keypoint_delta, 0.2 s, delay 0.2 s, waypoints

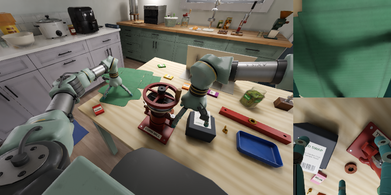R 185 400 302, 0 100 0, -88 0 47, 142, tips 0 -82 147, 71 41 147, -71 41 147. L -216 527 621, 0 100 0, -18 0 98, 142, tips 0 109 127, 96 -55 128, -97 -55 128. Base. Head 28 42. Camera 1303, 0 68 74, 100 0 0

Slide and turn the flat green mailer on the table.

R500500501501501499501501499 L514506498486498498512500504t500501500i498499501m503503502 B500500500
